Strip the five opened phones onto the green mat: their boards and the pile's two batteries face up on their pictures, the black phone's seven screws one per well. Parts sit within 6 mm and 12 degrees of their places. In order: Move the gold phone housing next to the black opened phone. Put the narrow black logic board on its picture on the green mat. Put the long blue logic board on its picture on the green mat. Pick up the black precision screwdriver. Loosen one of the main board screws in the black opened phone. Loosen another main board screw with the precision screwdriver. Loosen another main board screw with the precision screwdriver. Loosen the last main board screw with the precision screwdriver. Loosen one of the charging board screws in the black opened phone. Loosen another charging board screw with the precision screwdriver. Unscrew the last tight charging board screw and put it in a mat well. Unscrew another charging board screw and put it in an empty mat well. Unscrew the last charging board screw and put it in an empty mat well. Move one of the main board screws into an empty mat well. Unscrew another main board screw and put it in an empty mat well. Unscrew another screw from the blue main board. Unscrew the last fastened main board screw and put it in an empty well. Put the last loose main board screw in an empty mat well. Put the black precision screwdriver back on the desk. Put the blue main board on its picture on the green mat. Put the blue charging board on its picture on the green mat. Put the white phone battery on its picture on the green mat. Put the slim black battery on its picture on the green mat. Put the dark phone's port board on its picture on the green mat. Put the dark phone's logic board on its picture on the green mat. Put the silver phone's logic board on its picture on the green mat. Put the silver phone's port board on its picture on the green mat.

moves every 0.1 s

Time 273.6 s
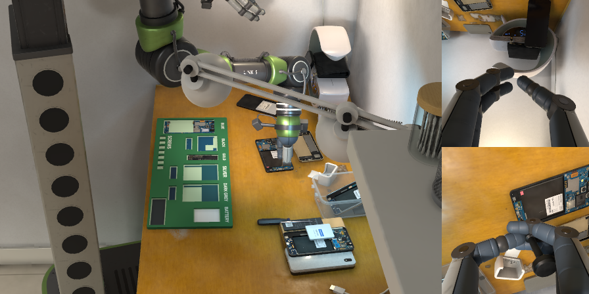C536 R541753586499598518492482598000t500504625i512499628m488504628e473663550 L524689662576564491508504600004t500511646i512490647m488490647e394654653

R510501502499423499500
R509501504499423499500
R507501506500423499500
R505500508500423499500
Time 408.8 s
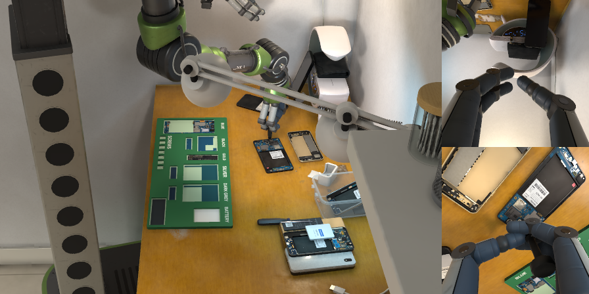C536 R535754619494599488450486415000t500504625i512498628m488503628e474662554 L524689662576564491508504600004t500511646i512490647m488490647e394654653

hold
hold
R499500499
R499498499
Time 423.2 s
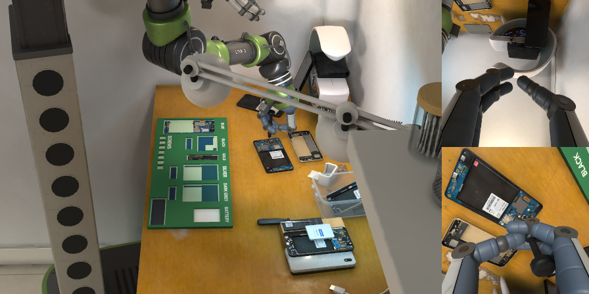C536 R536752613490599510429486569000t500504625i512498628m488503628e476661558 L524689662576564491508504600004t500511646i512490647m488490647e394654653

R491499494499576500500
R490500496500576500500
R490499498500576500500
R489500499500576501500
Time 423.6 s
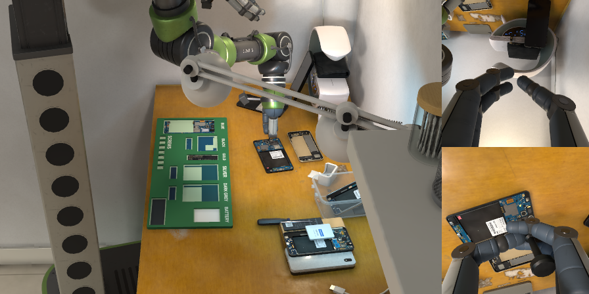C536 R533752612502599514509486599000t500504625i512498628m488503628e480660562 L524689662576564491508504600004t500511646i512490647m488490647e394654653

R490499502500576501500
R490500503500576501500
R492499505500576501500
R494499507500576501500
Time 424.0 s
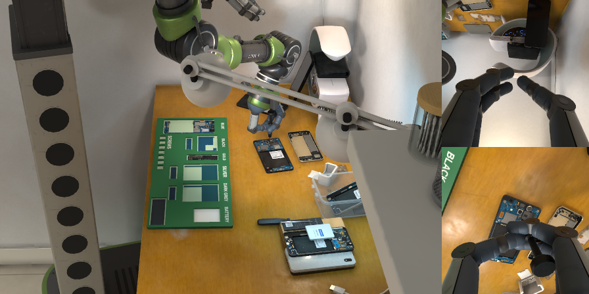C536 R530752614512599508582486555000t500504625i512498628m488503628e482660563 L525689662576564491508504600004t500511646i512490647m488490647e394654653

R496499509500576501500
R497499509500576501500
R499499509500576500500
R501499508500577500500
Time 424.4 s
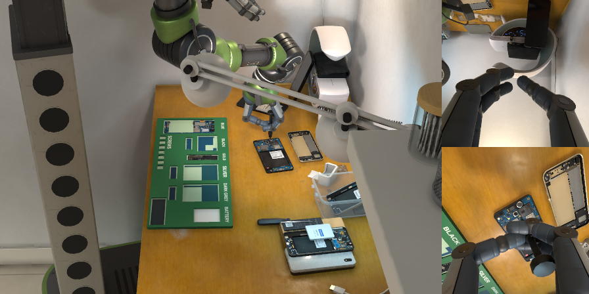C536 R530752617514599496594486470000t500504625i512498628m488503628e481660560 L525689662576564491508504600004t500511646i512490647m488490647e394654653

R504499508501577500500
R505500507501576500500
R507500505501576500500
R508499503501576500500
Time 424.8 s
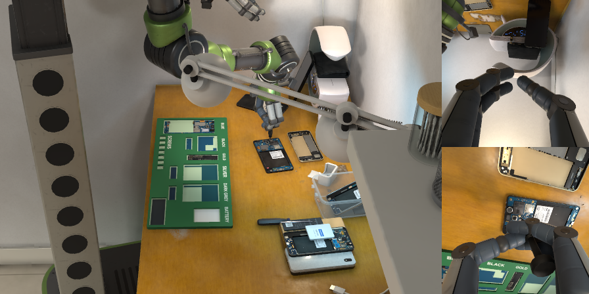C536 R532752619505599487535486408000t500504625i512498628m488503628e477662556 L524689662576564491508504600004t500511646i512490647m488490647e394654653

R508499501501573499500
R508499500501568499500
R507500499501561499500
R505500499501542499500
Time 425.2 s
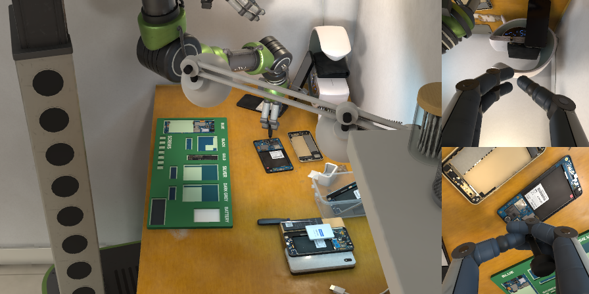C536 R535752619494599487460486410000t500504625i512498628m488503628e474662554 L524689662576564491508504600004t500511646i512490647m488490647e394654653

hold
R499501500
R499502500
hold
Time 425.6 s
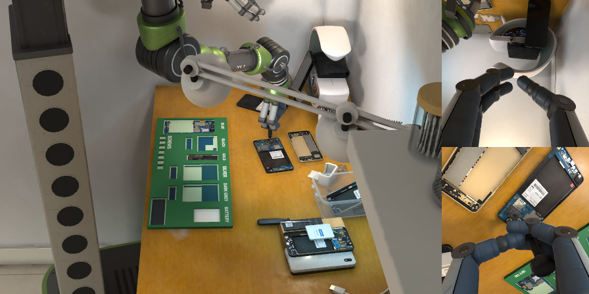C536 R535753619493599488450487415000t500504625i512498628m488503628e473662554 L524689662576564491508504600004t500511646i512490647m488490647e394654653

hold
hold
R499500499500501500500
hold
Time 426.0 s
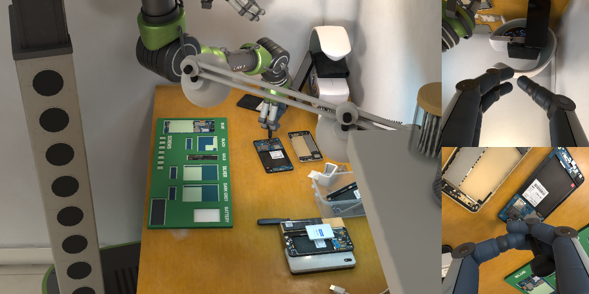C536 R535753619493599488449487415000t500504625i512498628m488503628e474662554 L524689662576564491508504600004t500511646i512490647m488490647e394654653

R499502498
R499503499
hold
hold
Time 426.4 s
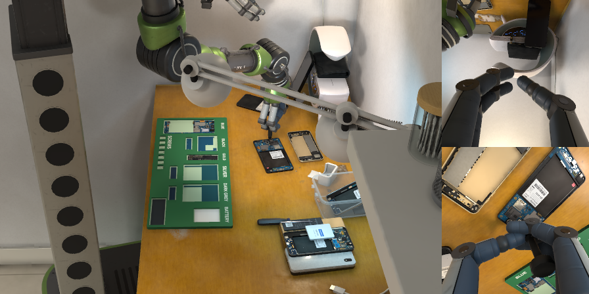C536 R535753619493599488449487415000t500504625i512498628m488503628e474662554 L524689662576564491508504600004t500511646i512490647m488490647e394654653

hold
R497501500500480500500
R494501501500460500500
R491501502500441500500
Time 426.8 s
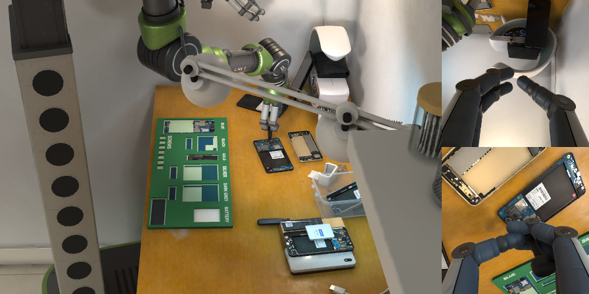C536 R534753619497599486473486405000t500504625i512498628m488503628e474662554 L524689662576564491508504600004t500511646i512490647m488490647e394654653

R489501501500432500500
R488501499500426500500
R489501496501424501500
R490501494501423502500
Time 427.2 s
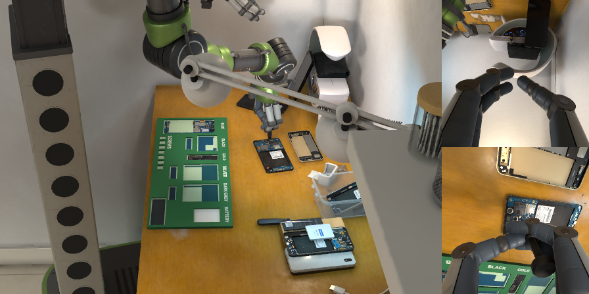C536 R531753619509599488553485417000t500504625i512498628m488503628e477662556 L524689662576564491508504600004t500511646i512490647m488490647e394654653

R491500492501423502500
R493501490500423501500
R495501488500423501500
R498501488499423501500
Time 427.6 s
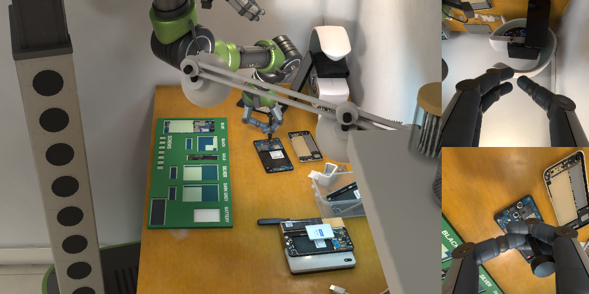C536 R530753616515599500598485489000t500504625i512498628m488503628e481661560 L524689662576564491508504600004t500511646i512490647m488490647e394654653

R500501488499423501500
R502501488499423501500
R505500489498423501500
R507500491498423501500
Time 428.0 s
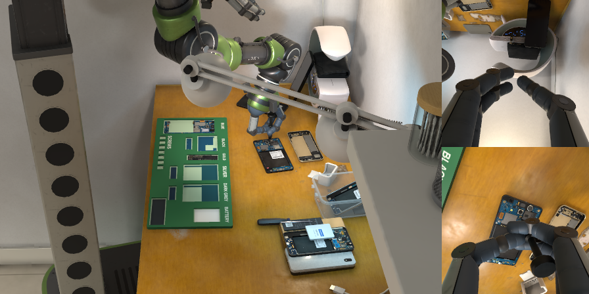C536 R531753613510599511570485570000t500504625i512498628m488503628e482660562 L524689662576564491508504600004t500511646i512490647m488490647e394654653

R508501493498423500500
R510501495498423500500
R510500498498423500500
R510501500499423500500
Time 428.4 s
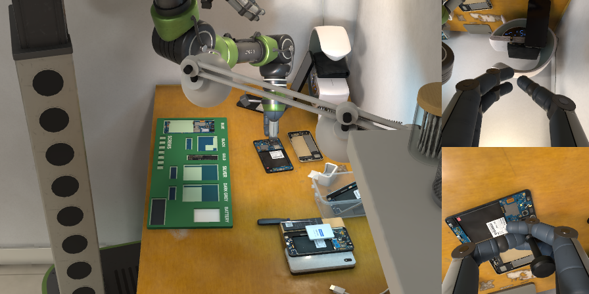C536 R534753612498599514490485598000t500504625i512498628m488503628e481660563 L524689662576564491508504600004t500511646i512490647m488490647e394654653

R510501502499423500500
R509501504499423499500
R507500507499423499500
R505501509500422499500
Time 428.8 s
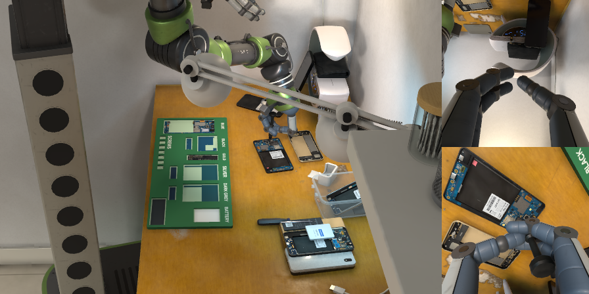C536 R537753614487599507417485554000t500504625i512498628m488503628e478661560 L524689662576564491508504600004t500511646i512490647m488490647e394654653

R503501510500422499500
R501500509501425498500
R498500509501431498500
R497500508501439498500
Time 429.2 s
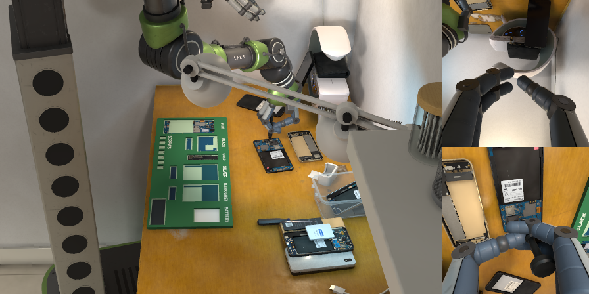C536 R537753617486599495405485473000t500504625i512498628m488503628e475662556 L524689662576564491508504600004t500511646i512490647m488490647e394654653

R498501505501458499500
R498500502501477499500
R498499499
R498497499
